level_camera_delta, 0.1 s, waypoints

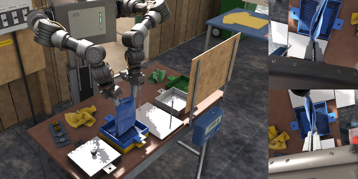R -80 799 1093, 27 94 21, 72 -5 -69, 3. L 2 808 1177, -2 99 -10, -72 5 69, 4. Base. Camera 1049, 0 55 83, 100 -1 0

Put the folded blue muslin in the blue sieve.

R520531480494501493497 L521530480494500493496 B500500500
